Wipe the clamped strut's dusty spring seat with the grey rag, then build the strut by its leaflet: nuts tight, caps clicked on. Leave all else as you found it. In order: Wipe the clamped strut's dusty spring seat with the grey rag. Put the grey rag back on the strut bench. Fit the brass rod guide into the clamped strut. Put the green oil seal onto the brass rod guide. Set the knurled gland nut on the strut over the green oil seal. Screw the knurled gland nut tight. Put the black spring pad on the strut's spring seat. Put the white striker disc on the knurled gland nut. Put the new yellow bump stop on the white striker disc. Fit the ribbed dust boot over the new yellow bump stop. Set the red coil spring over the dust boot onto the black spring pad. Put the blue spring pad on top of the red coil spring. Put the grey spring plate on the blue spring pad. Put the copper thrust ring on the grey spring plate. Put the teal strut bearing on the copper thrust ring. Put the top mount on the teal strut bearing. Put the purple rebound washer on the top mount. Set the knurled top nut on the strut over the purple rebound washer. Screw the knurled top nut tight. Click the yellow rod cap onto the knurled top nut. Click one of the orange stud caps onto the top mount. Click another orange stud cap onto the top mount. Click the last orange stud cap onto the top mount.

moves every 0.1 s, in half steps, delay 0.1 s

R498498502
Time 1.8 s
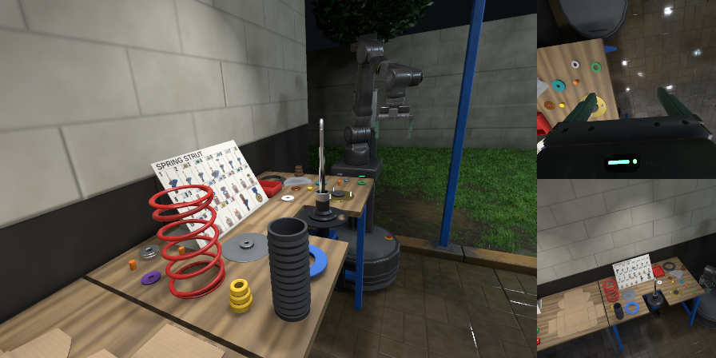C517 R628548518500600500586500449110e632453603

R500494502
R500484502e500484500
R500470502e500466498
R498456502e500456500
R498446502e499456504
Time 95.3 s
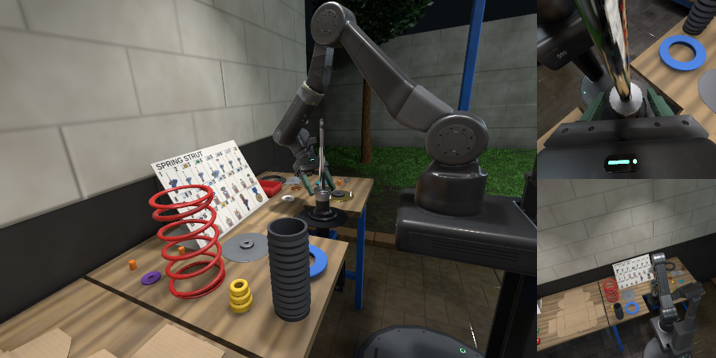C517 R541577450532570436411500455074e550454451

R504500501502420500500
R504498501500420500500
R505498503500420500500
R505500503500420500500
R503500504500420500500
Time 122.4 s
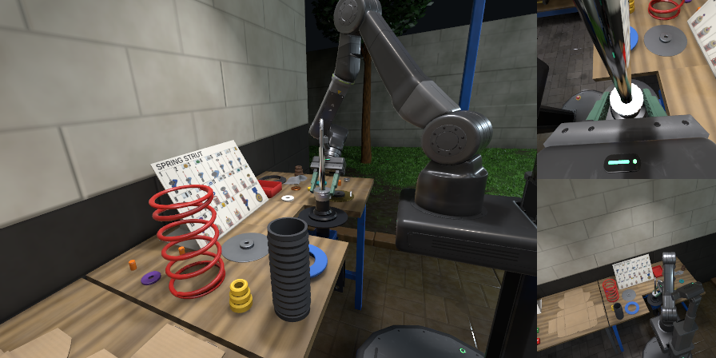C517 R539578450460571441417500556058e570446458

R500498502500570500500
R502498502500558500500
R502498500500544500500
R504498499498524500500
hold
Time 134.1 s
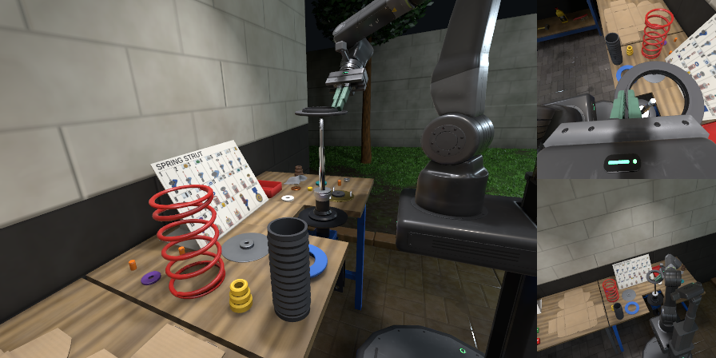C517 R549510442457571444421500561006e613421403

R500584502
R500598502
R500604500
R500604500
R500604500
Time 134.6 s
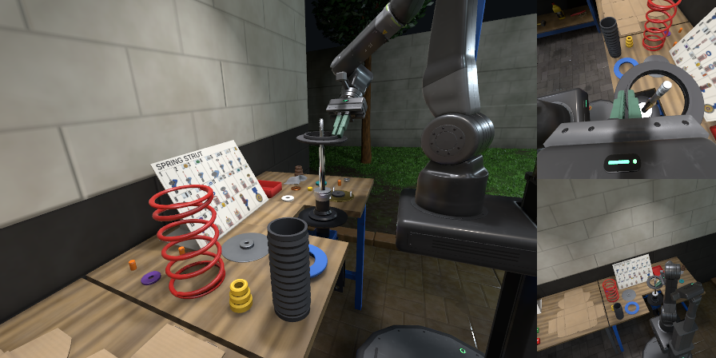C517 R549532442456570444421500561006e603422417

R502606500
R502606500
R500604500
R502602498
R502602498
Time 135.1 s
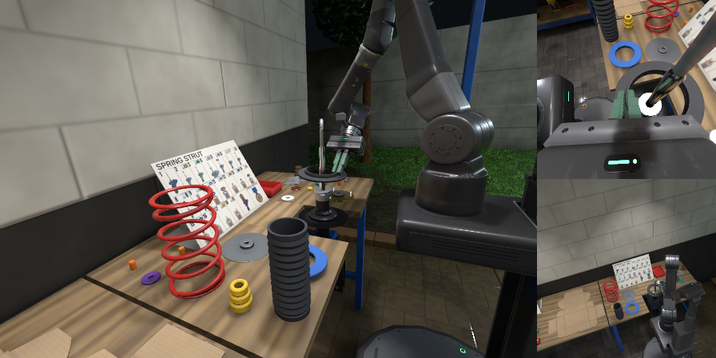C517 R549565442456570444421500561006e581436449

R502600500
R500596500
R502576498
R502554498
R502538500
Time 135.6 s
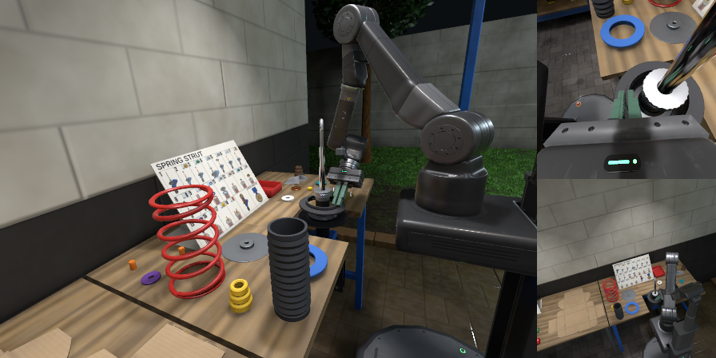C517 R549588442457570444421500561006e569453467

R502526500
R502512498
R500502498
hold
hold
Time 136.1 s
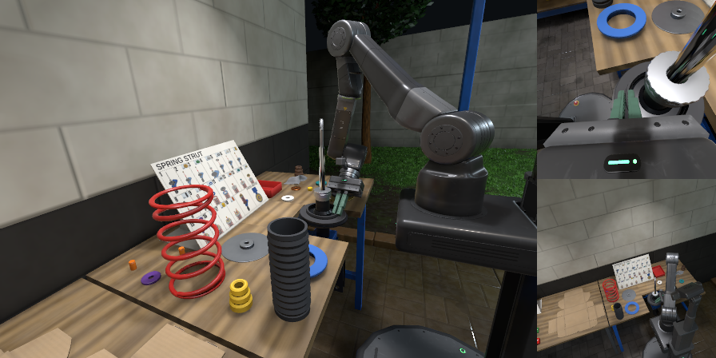C517 R549594442457571444421500562006e567459472

hold
hold
hold
R502498498
hold
hold
R502498498500500500512
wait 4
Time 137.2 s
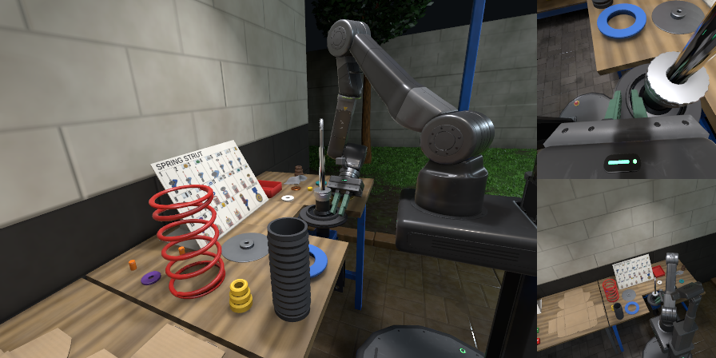C517 R550594442457571444421500562018e567459472

hold
R504476497
R507456495
R517458491
R523470494
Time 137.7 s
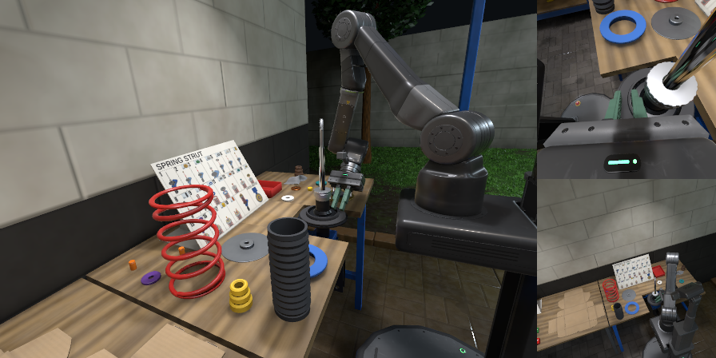C517 R551588441457571444421500562018e569454469

R526478522
R528484554500502500540
R524490585500504500540
R515496605500504500540
R494502611500502500540
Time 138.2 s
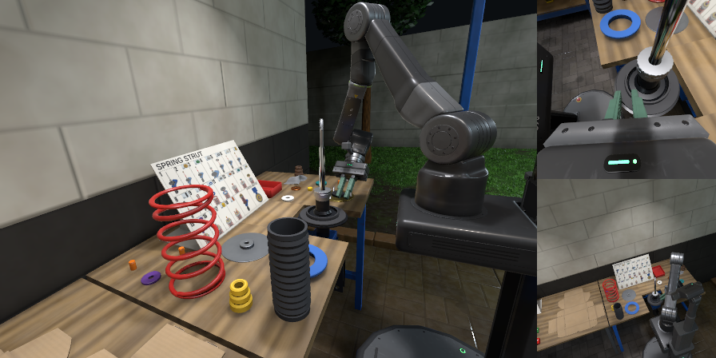C517 R557584455455571445423500563023e579449469

R473508609500500500536
R452514602502498500500
R436518595
R426518587502498500500
R419514582502498500500
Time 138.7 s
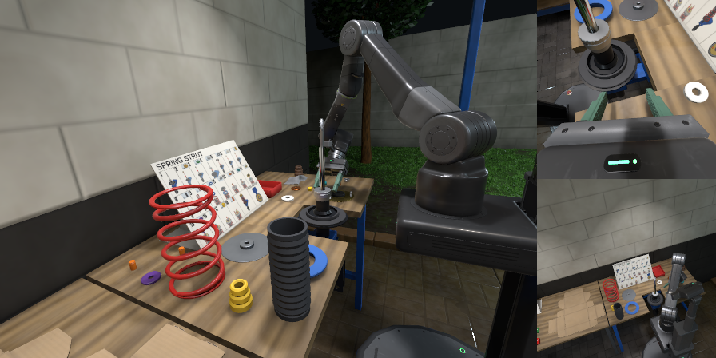C517 R544588486456571445422500562070e575461479

R414510577
R411504571
R415500560500500502500
R426498550
R444496537
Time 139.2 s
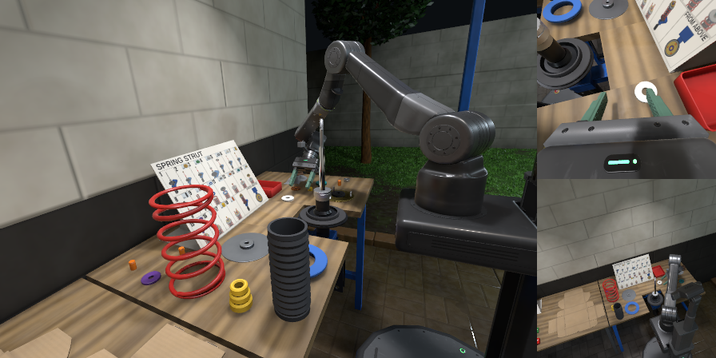C517 R523589504457571444421500561070e567470483

R460496524
R479496510
hold
hold
hold
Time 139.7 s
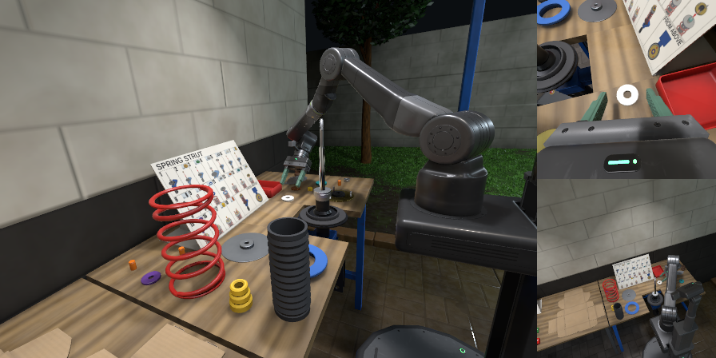C517 R516589508456571444421500562070e563475484

hold
R492516487
R484534477
R481546475
R486546480
R492538487
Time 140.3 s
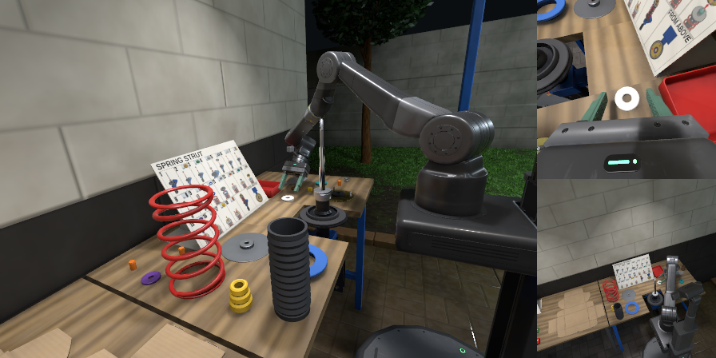C517 R513596505456571444421500562070e559480484

R499530492500500500500
R501516496
hold
hold
R500498498500500500460
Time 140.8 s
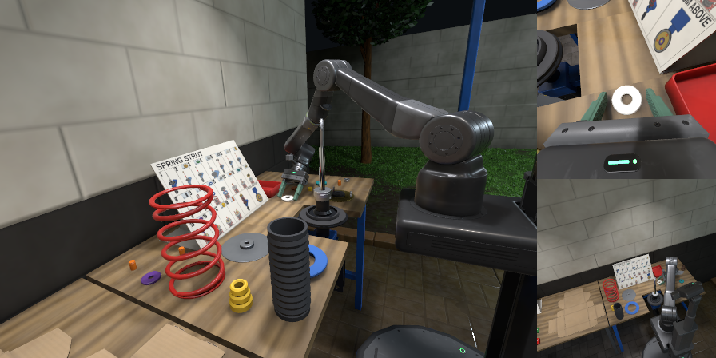C517 R512602504456571444421500562070e558483485

R500498498500500500460
R500498498500500500460
R502498498500500500460
R502498498500500500490
R502498498500500500490
R500498498500500500490
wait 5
R503464495
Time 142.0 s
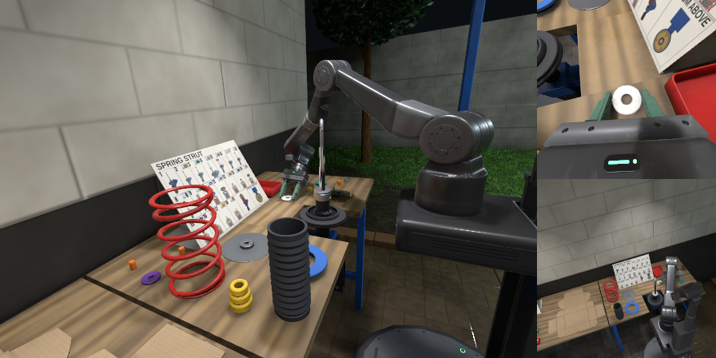C517 R512602504457571444421500562053e557484486

R505430493
R511402482
R513390471
R518380466
R519378462
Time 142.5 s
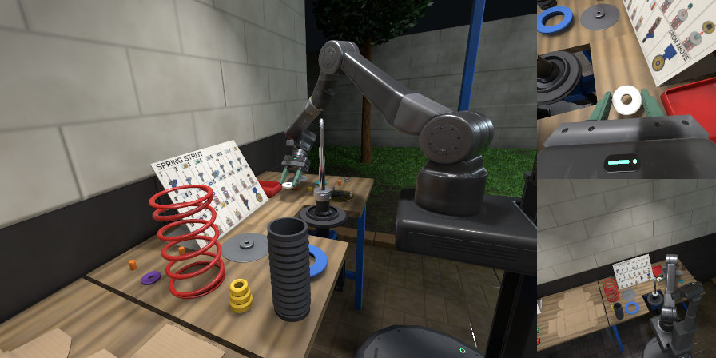C517 R514580500456571444421500562053e564463475

R521376460
R521376458
R521378458
R521380458
R524380453500498500500
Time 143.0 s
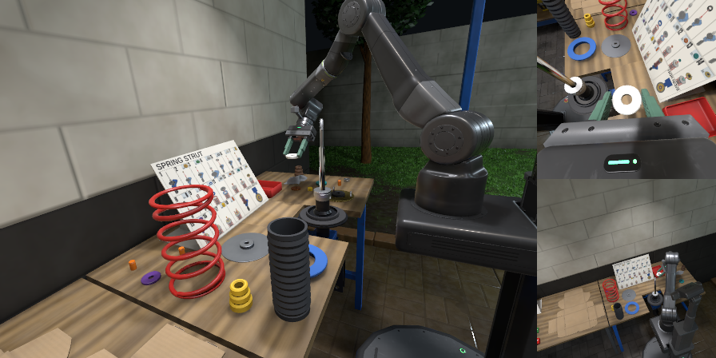C517 R519550490456571444421500562053e574444459

R527382448
R532388441
R536396432498498500500
R542412417
R548432406500498500500
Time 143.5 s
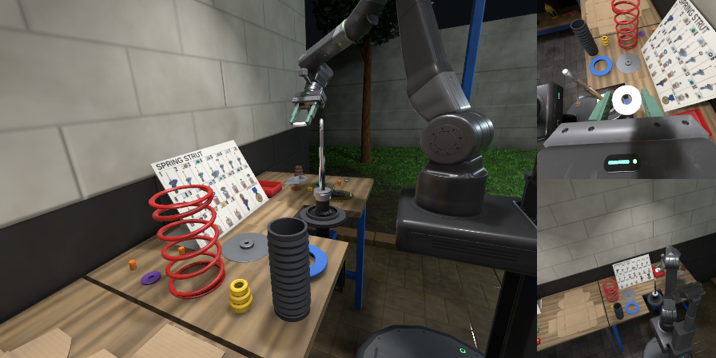C517 R527519476457571444421500561053e589429436

R545460402
R540484409500500500500
R528504432498502500500
R517510458
R507508480
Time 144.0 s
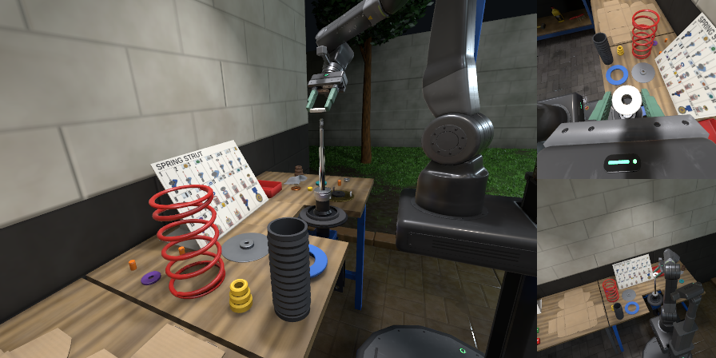C517 R538510451456570444421500562053e605422413

hold
hold
hold
R502522500
R502548498502500500500
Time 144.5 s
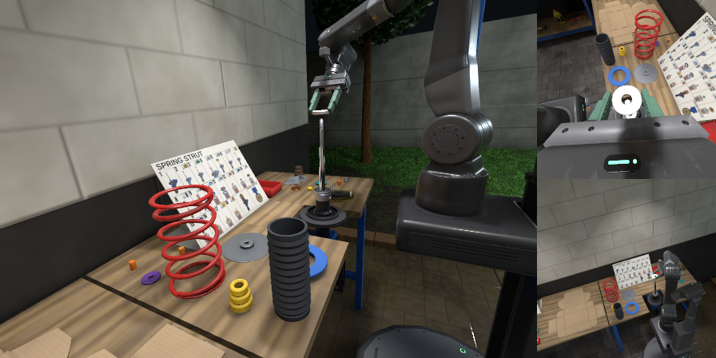C517 R539511450456570444421500561053e605422413

R500574498
R500588498
R500586500
R500574500
R502564500
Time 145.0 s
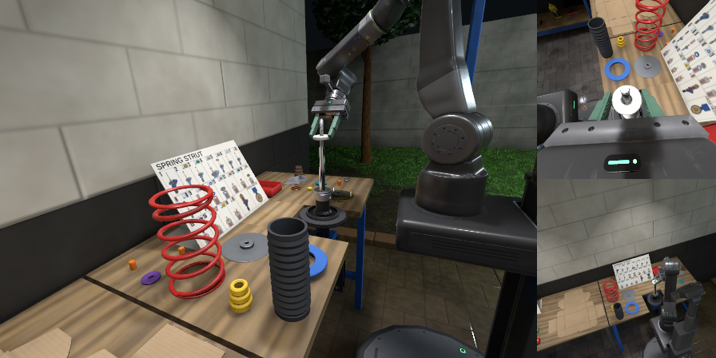C517 R539534450457571444421500561053e595424425

R502562500
R500578498
R500594498
R500602498
R502598498
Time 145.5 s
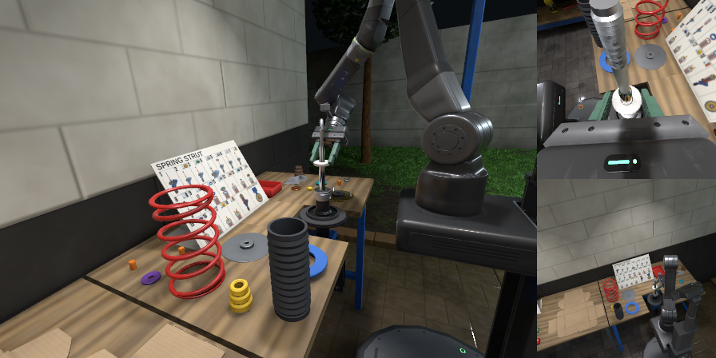C517 R539557450457571444421500561053e582432442

R502578498
R502558498
R502540498
R502528498
hold
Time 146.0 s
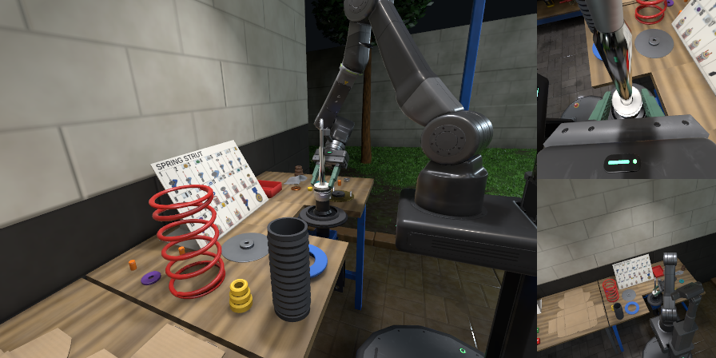C517 R539572450457571444421500561053e574440453

R502502498
hold
hold
R500500498500500500518
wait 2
R502498498
hold
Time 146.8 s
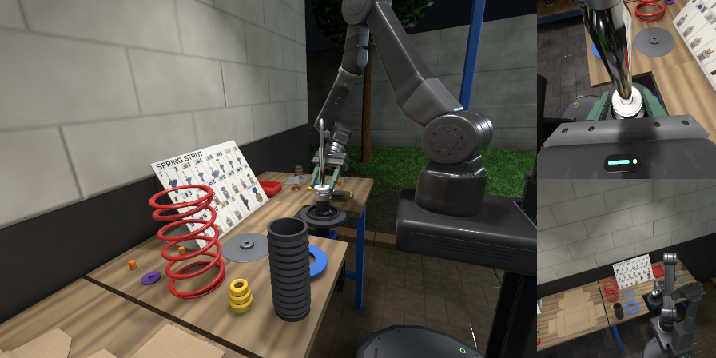C517 R539573450457571445421500561069e573442454

hold
hold
hold
R516488521
R529474546500500500484
R520466567
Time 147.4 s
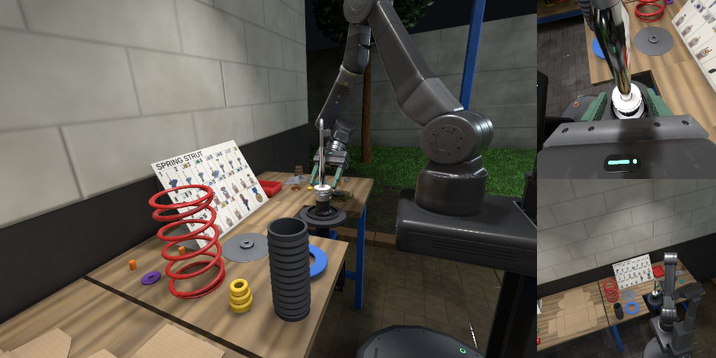C517 R542570455457571444421500562071e577441455

R496464580502500498500
R470466583504502497500
R453470574504502497500
R441478545504500497500
R433488512504498497500
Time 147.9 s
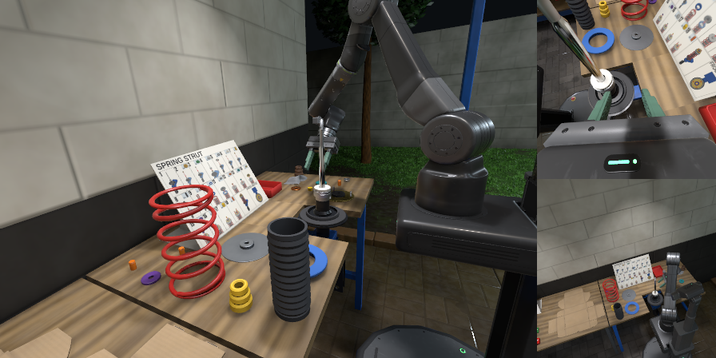C517 R535562474458573446422500562055e578441456

R424502471504494499500
R419510438504492499500
R425514412502494500500
R435516398500494500500
R443516390500494502500
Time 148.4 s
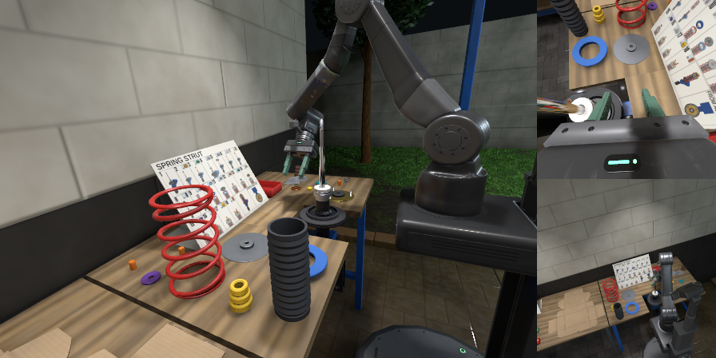C517 R515564460462575445418500558055e567442450

R449514387500494502500
R453514387498494502500
R455514386
R458516384498496500500
R460514383498496502500
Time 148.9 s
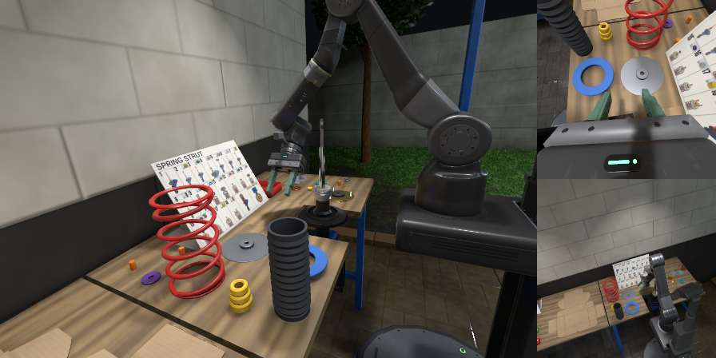C517 R501569430464574443415500553055e557442436

R460514383498496502500
R463512385498496502500
R463512385496496501500
R464514383496496501500
R464514383496496503500
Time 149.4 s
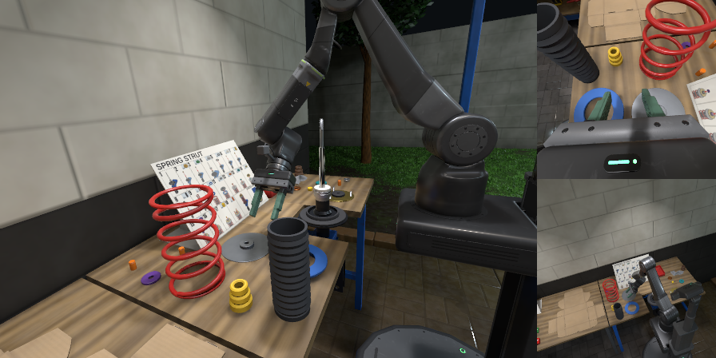C517 R489574395466573440413500549055e545445416

R467512384
R468510394498498502500
R473508407498496502500
R479508431
R487504452
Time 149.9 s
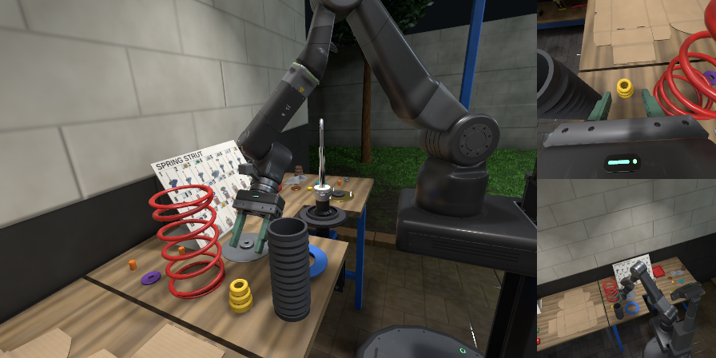C517 R481577369467572438412500547055e540448403

R494500477498500500500
R501498494
hold
hold
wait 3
R505498503
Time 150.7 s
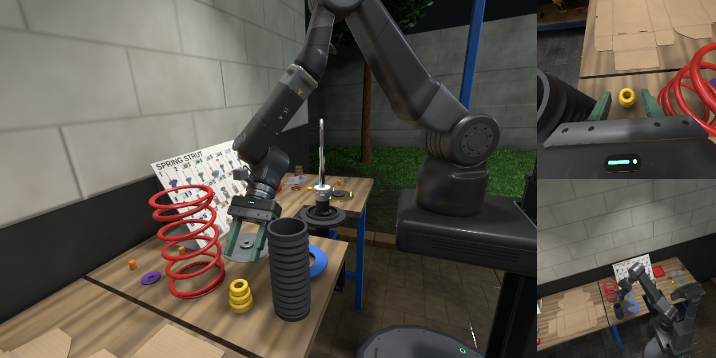C517 R479577364467571438412500547055e539450399

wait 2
R502498502
hold
R502502500
R496520487
R489540474
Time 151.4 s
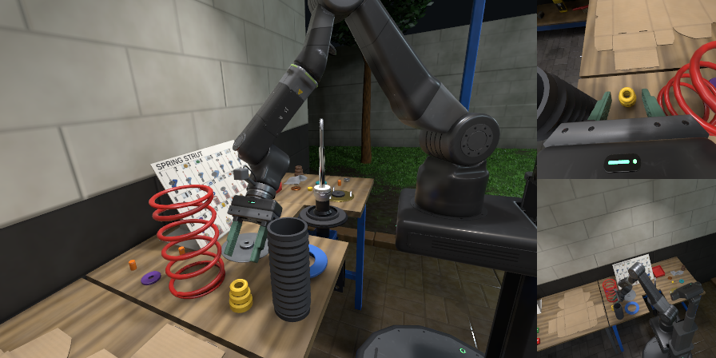C517 R479578365467571438412500547055e539450399

R489550474
R493548483498500502500
R499542492
R502532498
R502516500
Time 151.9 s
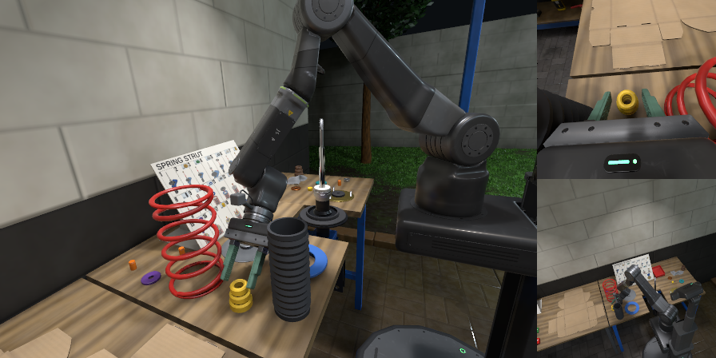C517 R477590359467571437412500547055e530460396

hold
hold
R502498502500500500460
R502498502500500500460
R502498502500500500460
hold
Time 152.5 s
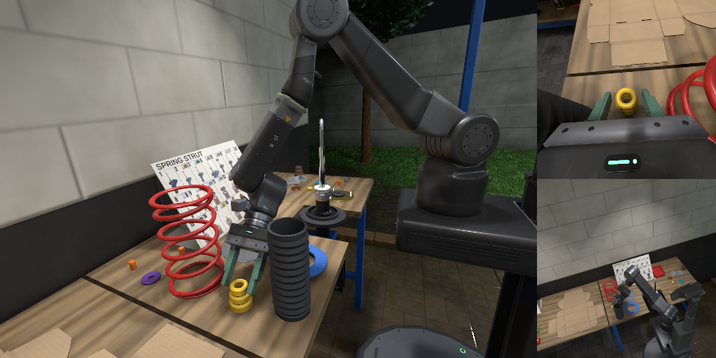C517 R477592359467571437412500547053e528462396

R502498500500500500460
R502498500500500500490
R504498499500500500490
R504498501500500500490
hold
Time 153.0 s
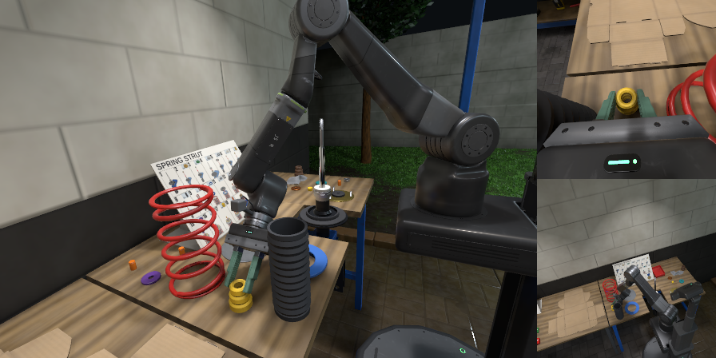C517 R477592359467571437412500547037e528461396

hold
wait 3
R505468505
R508438513
R520418531
R529414550
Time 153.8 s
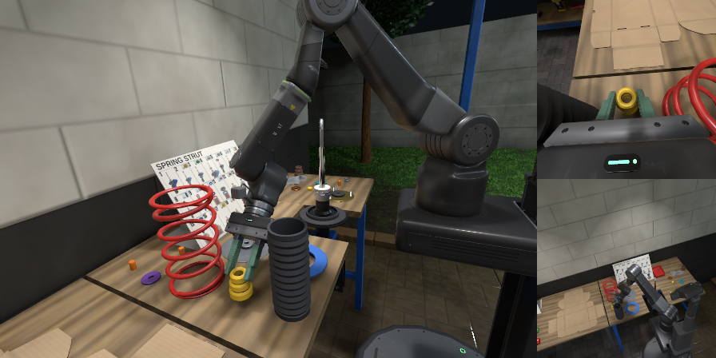C517 R479581362467571438412500547037e536453398

R537412566
R544414571
R544416575
R544416575
R544416575
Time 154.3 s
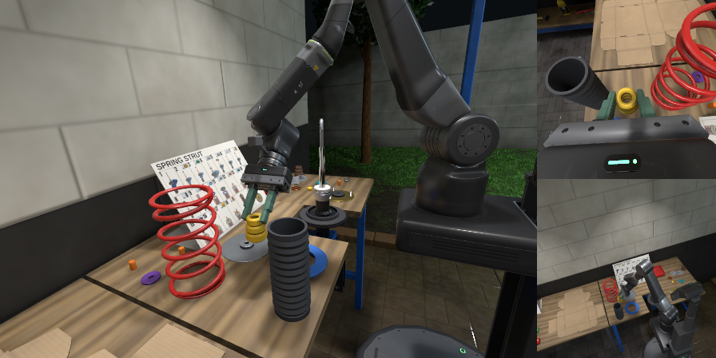C517 R489558382467571437412500547037e557436408

R544414575
R544414575
R544416575
R546416575
R544416575
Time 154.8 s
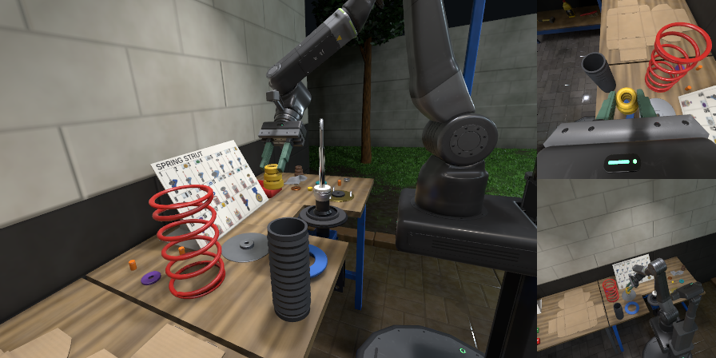C517 R501535402467571437412500547037e581426413

R544416575
R546416575
R546416575
R548418575
R553422576
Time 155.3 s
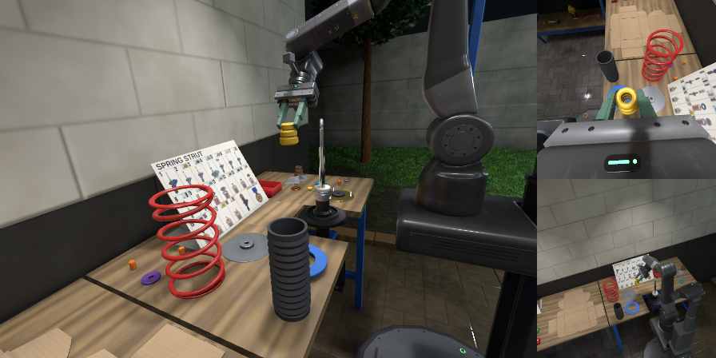C517 R513515421467571438412500547037e595423412

R557428577
R565442578
R571458578
R572478572
R566496559
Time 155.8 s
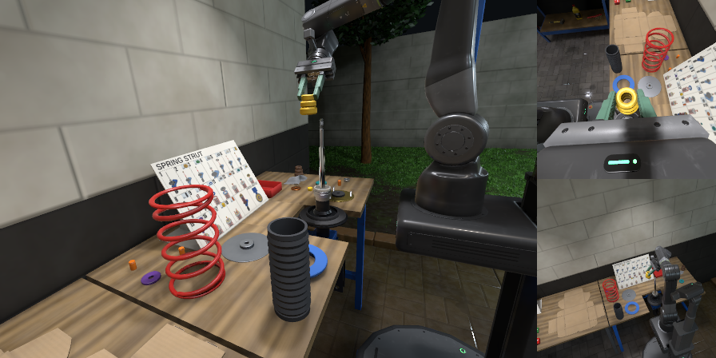C517 R532499444466571438412500547037e605422412

R548508540
R529512525
R514510512
R505504503
hold
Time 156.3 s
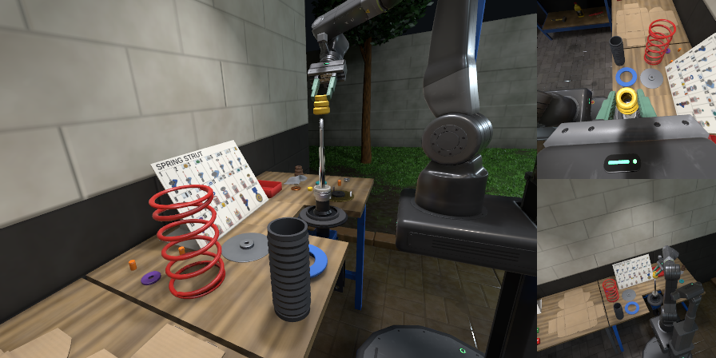C517 R540501450467571437412500547037e604422414

hold
hold
hold
R497500496
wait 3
R500520498
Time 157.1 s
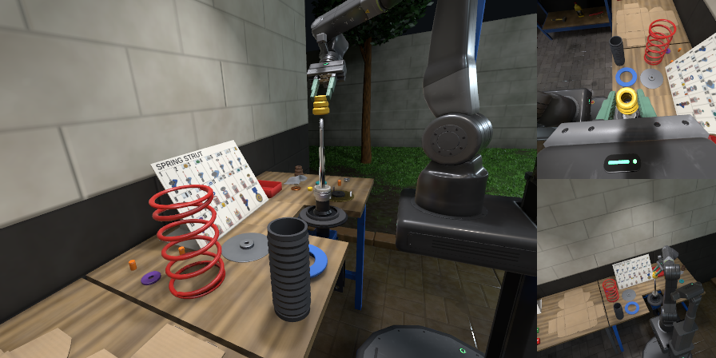C517 R539501450467571437412500547037e604422414

R500546498
R500570500
R502582500
R502584500
R500576500
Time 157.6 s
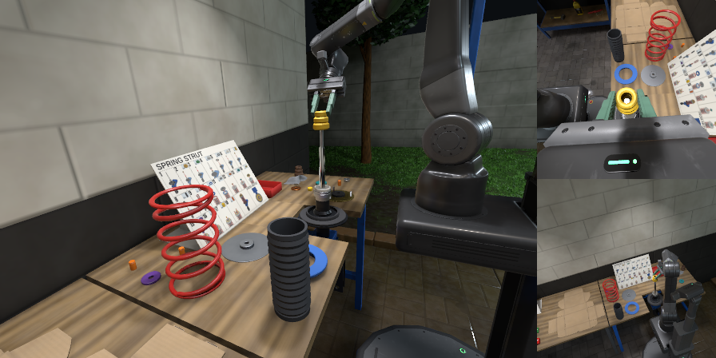C517 R539518450467570437412500547037e598423421

R500566500
R502560498
R502570498
R500588498
R500596500
